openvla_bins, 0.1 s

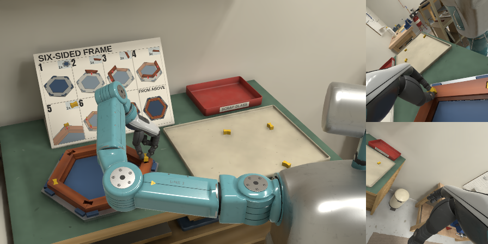R 732 -74 1207, -3 83 56, -3 -56 83, 96, tips 15 -12 123, 21 106 124, 4 106 125. L -111 97 1349, -10 87 48, -92 10 -38, 0, tips 15 -37 124, 16 -55 125, 7 -45 63. Base. Camera 891, 3 -83 -56

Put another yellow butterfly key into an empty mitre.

128 128 128 128 128 128 255 128 128 128 128 128 128 128 128 128 128 129 129 127 126 124 0 128 128 128 128 128 128 128 128 128 128 128 128
